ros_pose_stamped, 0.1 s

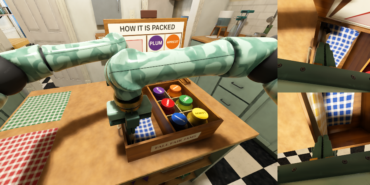R 396 26 129, 1 1 -100, 27 -96 0, 2. L 578 78 127, 1 1 -100, 28 -96 0, 2. Base. Head 0 38. Camera 201 0 436, 79 0 -62, 0 -100 0
right_pose: {position: {x: 0.3957, y: 0.0261, z: 0.1290}, orientation: {x: -0.990, y: -0.138, z: -0.005, w: 0.003}}
right_gripper: {position: 0.0018}
left_pose: {position: {x: 0.5785, y: 0.0781, z: 0.1270}, orientation: {x: -0.990, y: -0.142, z: -0.004, w: 0.002}}
left_gripper: {position: 0.0018}
base: {forward: 0.0000, left: 0.0000, turn_left: 0.000}
head: {pan: 0.001, tilt: 0.665}

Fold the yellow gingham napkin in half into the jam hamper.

right_pose: {position: {x: 0.3969, y: 0.0212, z: 0.1280}, orientation: {x: -0.991, y: -0.137, z: -0.005, w: 0.003}}
right_gripper: {position: 0.0000}
left_pose: {position: {x: 0.5796, y: 0.0742, z: 0.1263}, orientation: {x: -0.990, y: -0.141, z: -0.005, w: 0.002}}
left_gripper: {position: 0.0000}
base: {forward: 0.0000, left: 0.0002, turn_left: 0.000}
head: {pan: 0.004, tilt: 0.664}
